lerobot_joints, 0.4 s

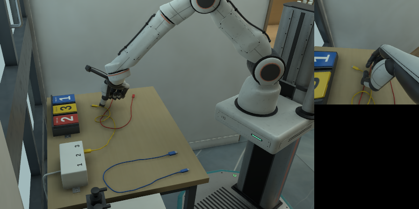R joints 39 41 99 -75 53 137, 470 -518 31, 24 -24 -94, -73 -68 -1, 3, tips 25 49 154, 26 85 157, 9 61 105, -14 57 94, -30 55 84. Torso joints 526. Base. Camera 1055 572 773, -55 -66 -52, -78 62 4
{"j1.pos": 39.0, "j2.pos": 40.6, "j3.pos": 99.0, "j4.pos": -74.8, "j5.pos": 53.2, "j6.pos": 137.4, "grip.pos": 2, "thumb_x.pos": 24.6, "thumb_y.pos": 48.7, "thumb_z.pos": 154.5, "index_x.pos": 25.6, "index_y.pos": 84.5, "index_z.pos": 156.6, "middle_x.pos": 9.1, "middle_y.pos": 61.3, "middle_z.pos": 105.1, "ring_x.pos": -14.3, "ring_y.pos": 57.1, "ring_z.pos": 93.8, "little_x.pos": -30.2, "little_y.pos": 55.1, "little_z.pos": 84.4, "t1.pos": 526.0, "forward.pos": 0.0, "left.pos": 0.0, "turn_left.pos": 0.0}

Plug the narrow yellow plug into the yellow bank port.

{"j1.pos": 39.2, "j2.pos": 46.8, "j3.pos": 92.3, "j4.pos": -73.8, "j5.pos": 55.1, "j6.pos": 137.1, "grip.pos": 2, "thumb_x.pos": 24.6, "thumb_y.pos": 48.3, "thumb_z.pos": 155.0, "index_x.pos": 25.6, "index_y.pos": 85.0, "index_z.pos": 156.6, "middle_x.pos": 9.0, "middle_y.pos": 61.5, "middle_z.pos": 104.9, "ring_x.pos": -14.4, "ring_y.pos": 57.2, "ring_z.pos": 93.6, "little_x.pos": -29.7, "little_y.pos": 55.2, "little_z.pos": 84.3, "t1.pos": 526.0, "forward.pos": 0.0, "left.pos": 0.0, "turn_left.pos": 0.0}
